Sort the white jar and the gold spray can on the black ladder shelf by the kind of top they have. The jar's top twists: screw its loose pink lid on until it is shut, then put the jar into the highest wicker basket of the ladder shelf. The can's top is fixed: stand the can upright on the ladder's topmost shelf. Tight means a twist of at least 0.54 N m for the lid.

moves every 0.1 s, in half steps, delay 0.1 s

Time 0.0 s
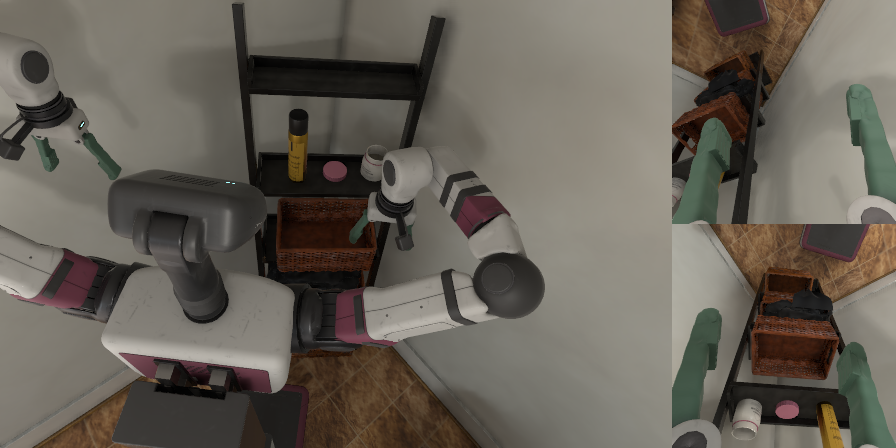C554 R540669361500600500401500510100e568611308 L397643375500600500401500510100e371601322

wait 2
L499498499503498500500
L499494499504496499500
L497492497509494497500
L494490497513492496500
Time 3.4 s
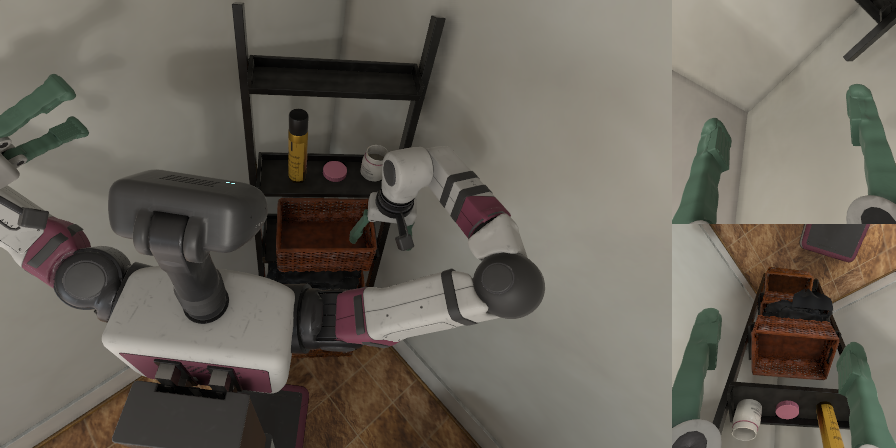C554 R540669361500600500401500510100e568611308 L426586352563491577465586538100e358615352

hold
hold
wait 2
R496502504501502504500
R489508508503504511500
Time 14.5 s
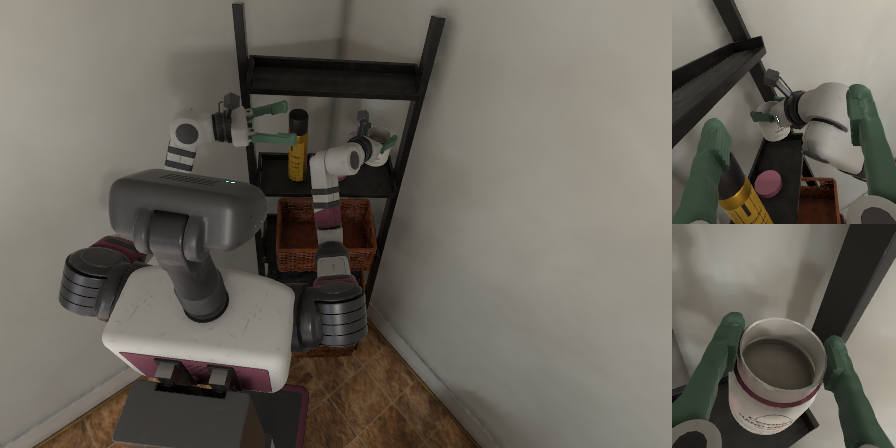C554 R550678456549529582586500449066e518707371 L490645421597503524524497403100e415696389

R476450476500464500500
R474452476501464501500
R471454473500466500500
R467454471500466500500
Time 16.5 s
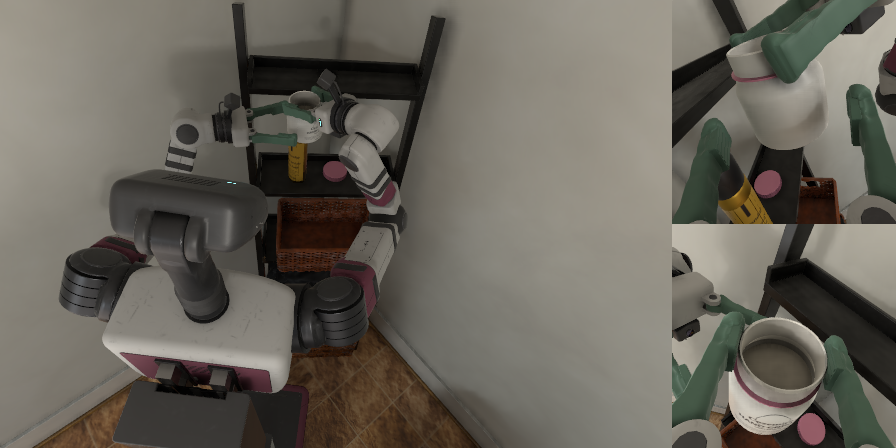C554 R493633425435531569573499569066e547675380 L490645421597503524524497403100e415696389

R453496489
R468498492
R480496491
R492496494
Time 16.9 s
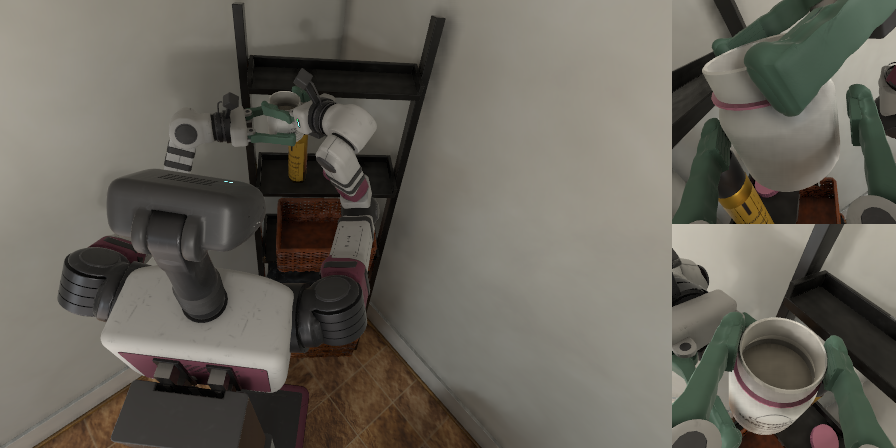C554 R484633424435532569573499569066e532677385 L490645422597503524524497403100e415696389

R500498497
hold
hold
L499498499500500500466
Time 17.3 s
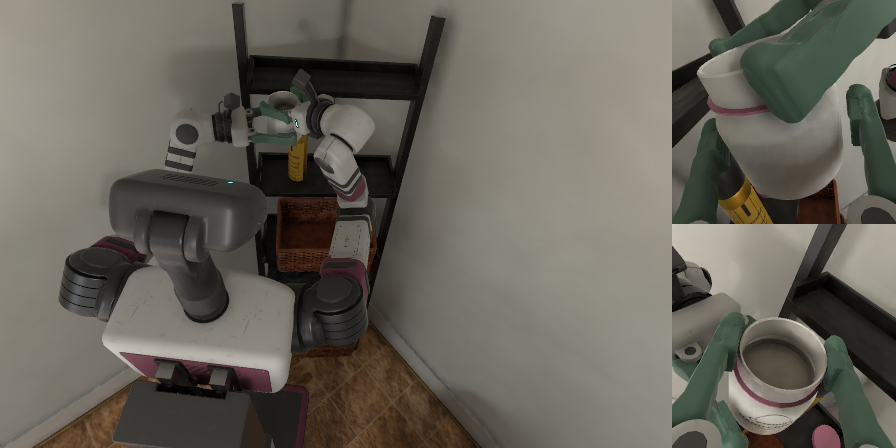C554 R483633423435531569573499569066e530677386 L490645421597503524524497403100e415696389

hold
hold
L500500497
hold
hold
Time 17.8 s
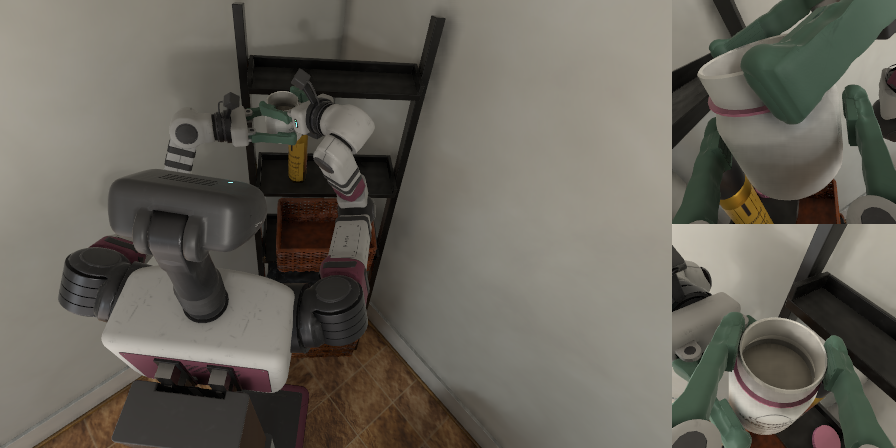C554 R483633423435531569573499569066e530677386 L490645421597503524524497403090e415696389

hold
hold
hold
hold
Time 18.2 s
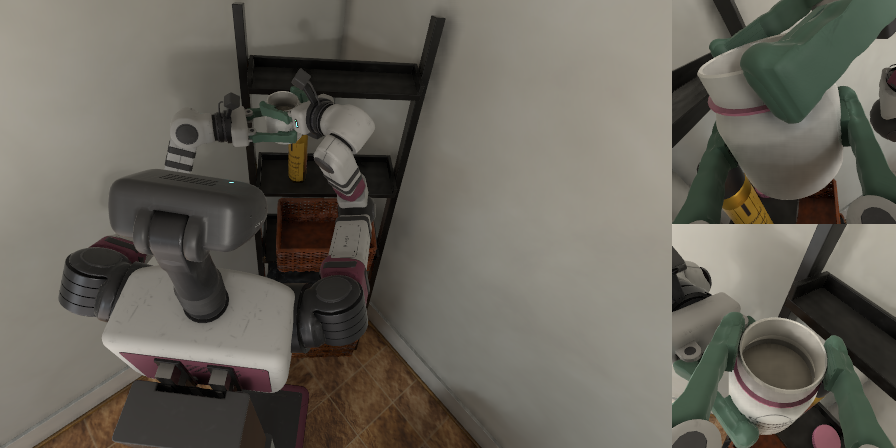C554 R483633423435531569573499569066e530676386 L490645421597503524524497403081e415696389

R499500499500500500521
hold
hold
hold
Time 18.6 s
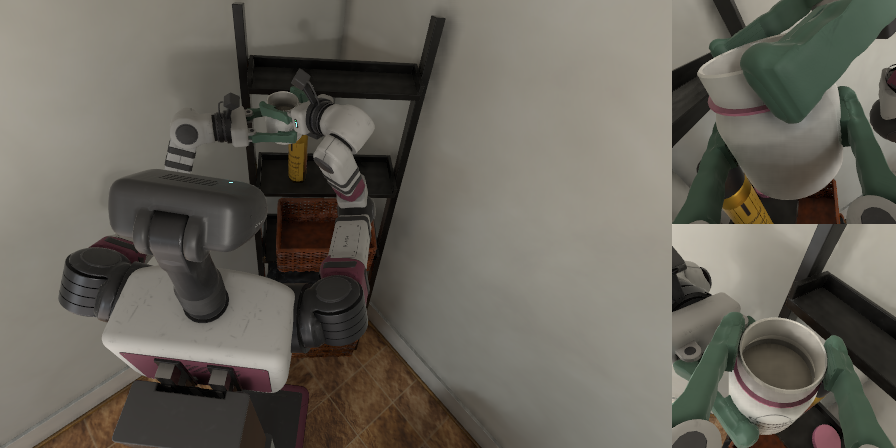C554 R483633423435532569573499569067e529677386 L490645421597503524524497403080e415696389

hold
hold
R501498496
R510492487
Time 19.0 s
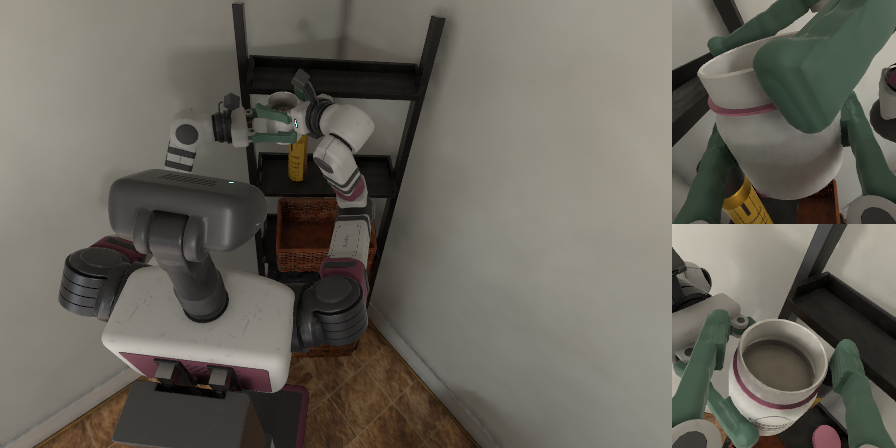C554 R483633423435531569573499569088e529677386 L490645421597503524524497403080e415696389

R520486478
R527482471
R534478467
R549474467497508500500
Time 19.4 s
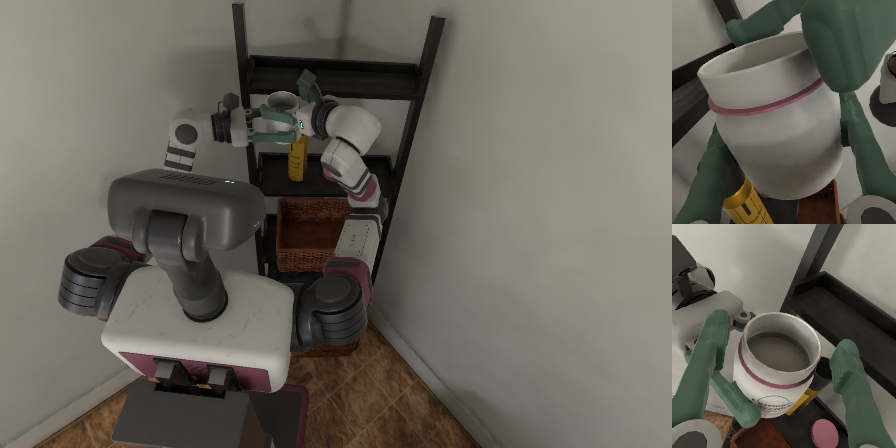C554 R486630420435531569573499568088e538673384 L490645421597503524524497403080e415696389

R564472474493518501508 L500498497
R585484501487528501500
R597502531484534501500
R590534552483534503500
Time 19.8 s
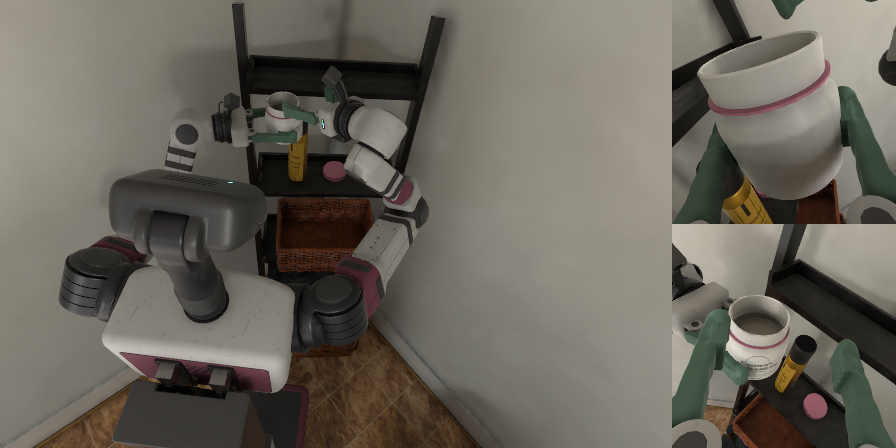C554 R501625416445535576581503558088e557663376 L490645421597503524524497403080e415696389

R573566563482530501500
R553588566482524501500
R537602561483520500500
R529608553483518500500
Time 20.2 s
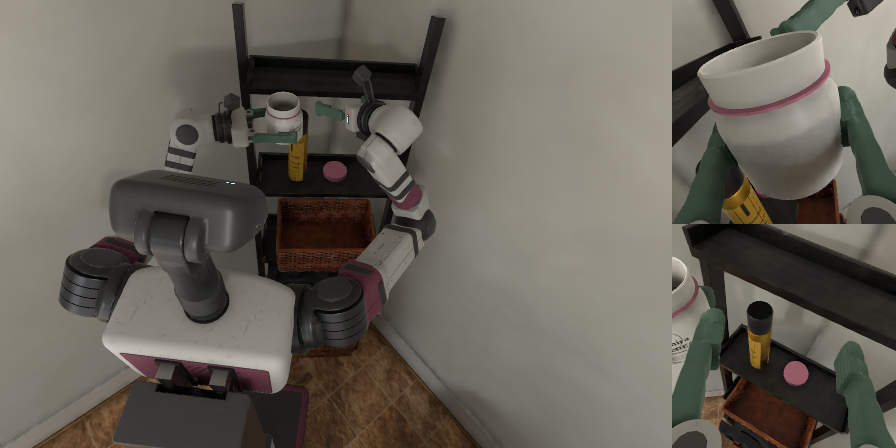C554 R518638428461545580592511538096e559671373 L490645421597503524524497403080e415696389

R523610544483516500500
R518614538482516498500
R515616536480516497500
R511618534479516495500
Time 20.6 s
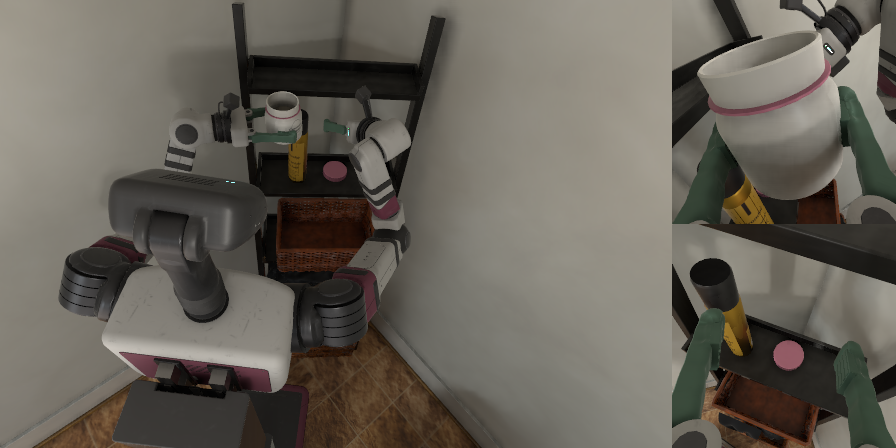C554 R524662439471556578596516525096e549688374 L490645421597503524524497403080e415696389

R507618535476516495500 L499498496500502500500
R501616533472516494500 L499500482504510501500
R497612528469518491500 L501502463510522502500
R493596524468518490500 L506508449513530502500
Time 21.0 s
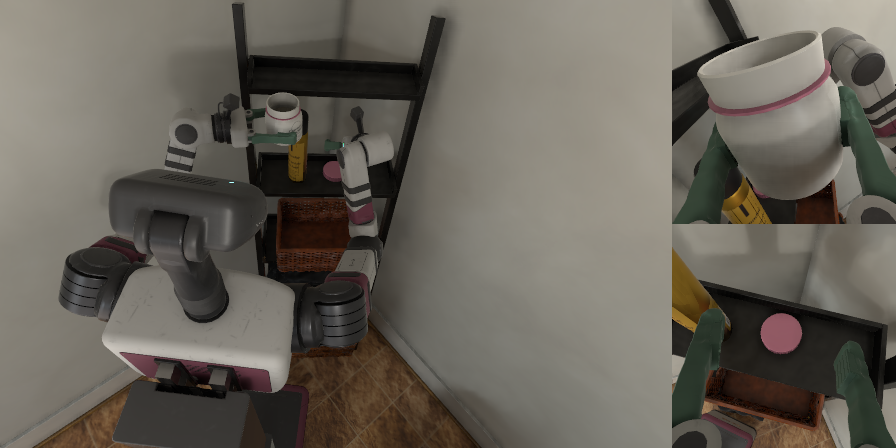C554 R526687447481570569598516510096e535699374 L490645420598503521521498402080e415696389

R487576521469516488500 L514518439513536504500
R487558515472514488500 L519526437515544507500
R487546510476512490500 L522534440517546509500
R489536505480510491500 L530540454517542509500
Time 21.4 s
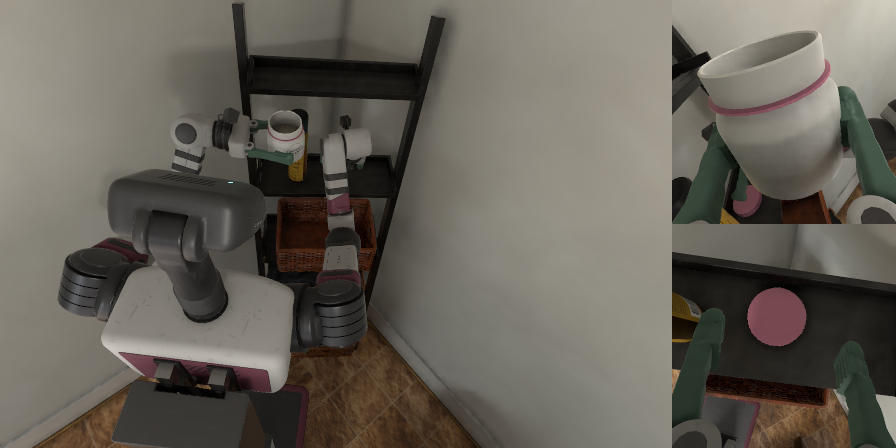C554 R525705452495585552599509495096e523698377 L492649408600505494494509401080e420698387

R490526504485508493500 L534544469514536509500
R493514501 L531542481510526507500
L524534490506518506500
L513518496
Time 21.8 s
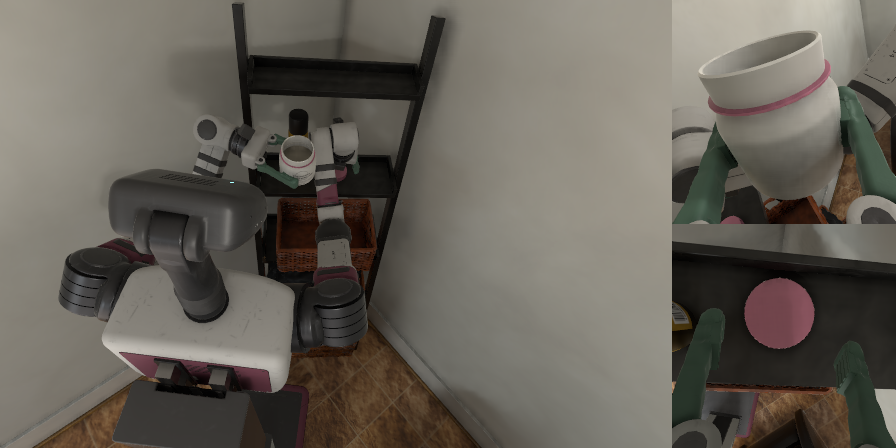C554 R523711453502591542599503489096e518695379 L499659400594512468466518408080e429698385

L503504497501502501500
hold
hold
hold
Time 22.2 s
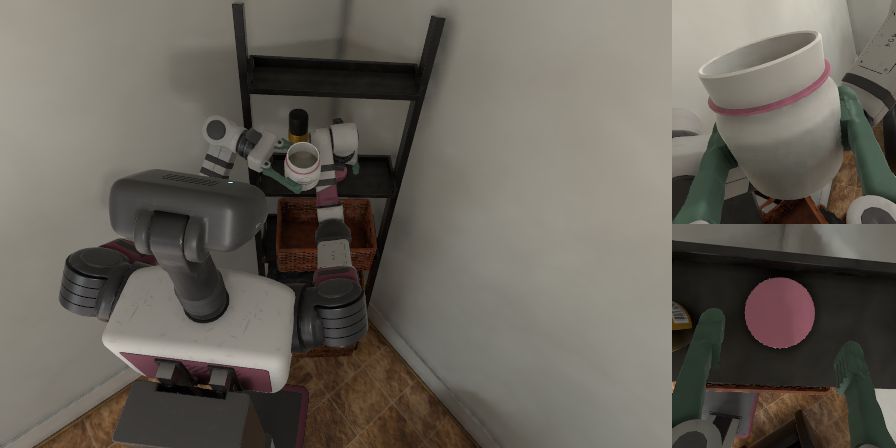C554 R523711453502591542599503489096e517695379 L501662400592514464462519409080e431698385

R501500499
L501496499
hold
R500498497
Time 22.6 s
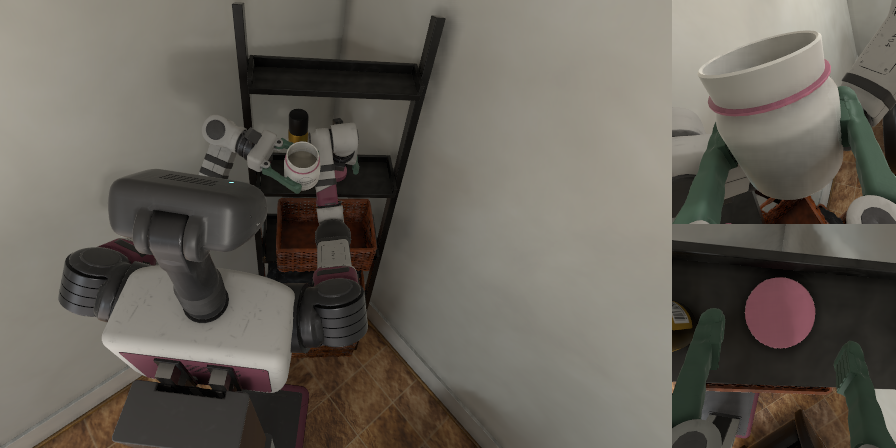C554 R523711453502591542599503489096e518695379 L501662400592514465462519409080e431698385

L499498499
hold
hold
R504512507499500499500
R505524517
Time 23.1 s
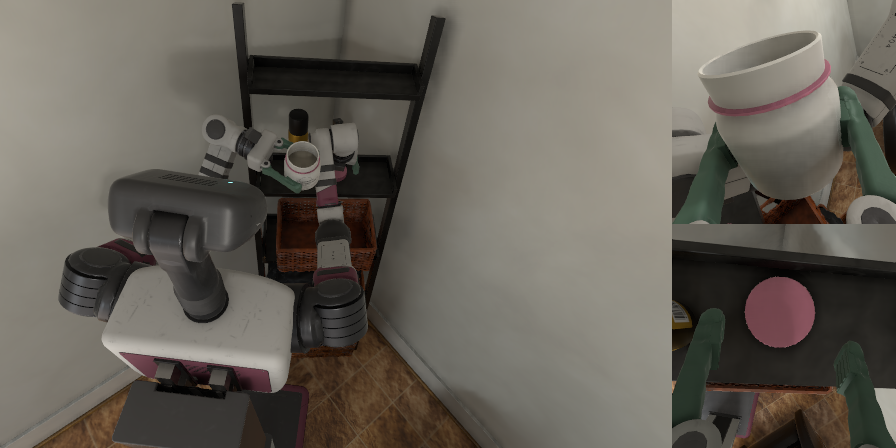C554 R523712453502591542599503489096e518696379 L501661400592514465462519409080e431698385

R500524523499500499500
R494520523497500497500
R490518518496502496500
R490516513
